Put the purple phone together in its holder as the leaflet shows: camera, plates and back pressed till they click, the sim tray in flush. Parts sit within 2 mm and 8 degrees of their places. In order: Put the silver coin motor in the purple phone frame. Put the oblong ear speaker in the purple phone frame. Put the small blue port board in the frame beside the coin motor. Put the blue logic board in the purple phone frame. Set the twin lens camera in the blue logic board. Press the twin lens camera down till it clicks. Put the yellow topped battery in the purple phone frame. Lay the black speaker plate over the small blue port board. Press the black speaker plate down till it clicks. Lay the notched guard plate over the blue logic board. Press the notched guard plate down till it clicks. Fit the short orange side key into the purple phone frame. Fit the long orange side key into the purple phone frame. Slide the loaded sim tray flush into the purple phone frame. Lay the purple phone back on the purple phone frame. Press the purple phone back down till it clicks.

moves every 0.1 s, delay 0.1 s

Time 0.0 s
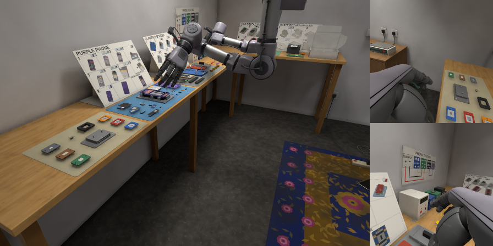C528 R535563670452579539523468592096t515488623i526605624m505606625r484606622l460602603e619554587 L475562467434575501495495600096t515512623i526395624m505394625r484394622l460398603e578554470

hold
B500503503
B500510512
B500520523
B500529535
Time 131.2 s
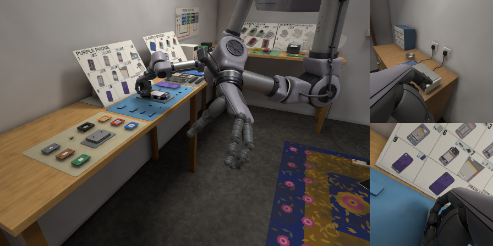C528 R444608530497600496419500559003t515533608i522557610m505544563r488542556l472540551e547551517 L513562342445575463439495579096t515512623i526395624m505394625r484394622l460398603e596554403

R501500502
Rt502509496i499492495
Rt501503499i500497499
Rt500499500i500501500
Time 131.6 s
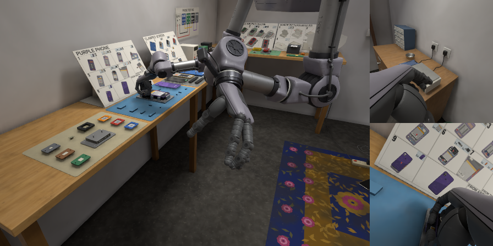C528 R445608530497600496419500559003t515533608i522557610m505544563r488542556l472540551e548551518 L513562342445575463439495579096t515512623i526395624m505394625r484394622l460398603e596554403

hold
Rt500498500i500502500
Rt500497500i500504500m500499502r500499502l500499502
Rt500497500i501505500
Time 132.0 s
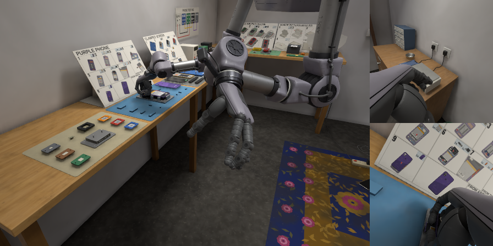C528 R445608530497600496419500559004t515532608i522558610m505544563r488542556l472540551e548551518 L513562342445575463439495579096t515512623i526395624m505394625r484394622l460398603e596554403

Rt500499500i501505500m500500502
Ri500504500
hold
R500499501
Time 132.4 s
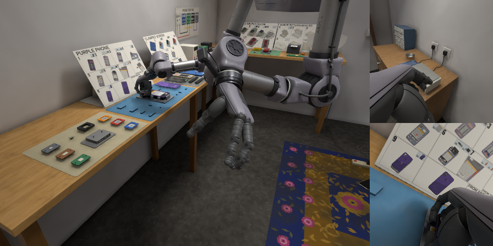C528 R445608530497600496419500559008t515530608i522563609m505544565r488541558l473539552e548551518 L513562342445575463439495579096t515512623i526395624m505394625r484394622l460398603e596554403

R500497501
R501494501
R501490499500499499500i500499500m500499503r500500502l500499502
R502486496501498497500i500498500m500499506r500499505l500499504
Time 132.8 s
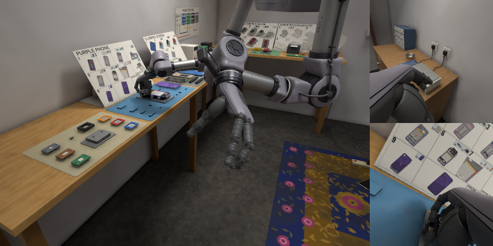C528 R445606531497600496419500559009t515530608i522564610m505544565r488541558l473539552e548551518 L513562342445575463439495579096t515512623i526395624m505394625r484394622l460398603e596554403

R506485487504496494500m500500506r500499506l500499505
R511488478506493491500m500500505r500499505l500500504
R514494472506492491500m500500504l500500503
R514498473505493491500
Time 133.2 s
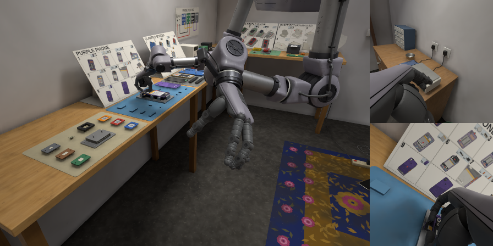C528 R448601526505600501416504554008t515530608i522562610m505543571r489540564l473538557e548551513 L513562342445575463439495579096t515512623i526395624m505394625r484394622l460398603e596554403

R513501477505495492500r500500501
R509501483504496494500
R505500490502497497500
R502500497
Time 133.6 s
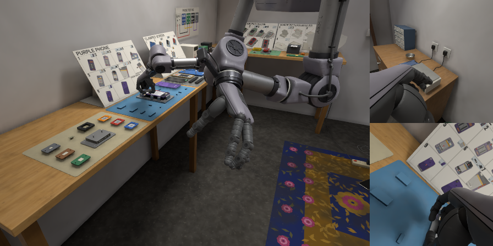C528 R453600516515598509412510547007t515530608i522562610m505543574r489540566l473538559e549550504 L513562342445575462439495579096t515512623i526395624m505394625r484394622l460398603e596554403

hold
hold
hold
Rt500497504i500504506m500500504
Rt500486513i501518515m500505523
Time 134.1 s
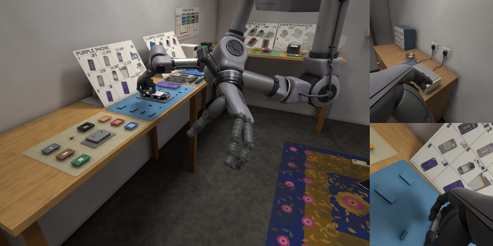C528 R454600515516598509412510546007t515530609i522563610m505543574r489540566l473538559e549550503 L513562342445575463439495579096t515512623i526395624m505394625r484394622l460398603e596554403

Rt500470515i503533515m500527543
Rt500465510i503533508m500552544
Rt500472502i502524500m500556527
Rm500536507
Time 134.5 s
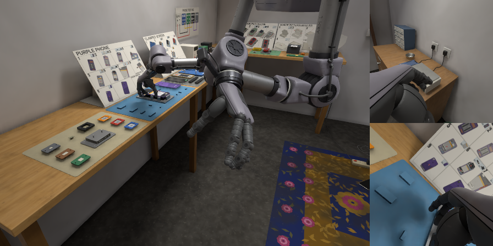C528 R454600515516598509412510546076t515498624i525598626m505579623r489540566l473538559e549550504 L513562342445575463439495579096t515512623i526395624m505394625r484394622l460398603e596554403

Rt500494499m500517500
hold
hold
hold
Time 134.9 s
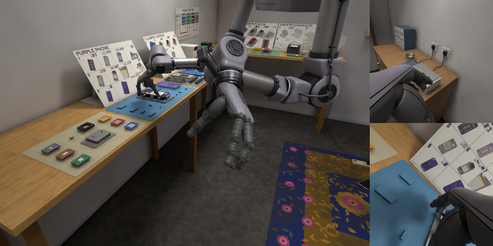C528 R454600515516598509412510546096t515488623i526605624m505606625r489540566l473538559e549550504 L513562342445575463439495579096t515512623i526395624m505394625r484394622l460398603e596554403

R500506501
R501511502
R502510503
R502507504
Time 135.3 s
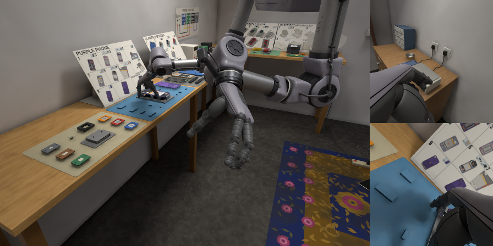C528 R454603516516598509412510546096t515488623i526605624m505606625r489540566l473538559e549550504 L513562342445575463439495579096t515512623i526395624m505394625r484394622l460398603e596554403

R503503506
R504501508
R504499508
R504499508
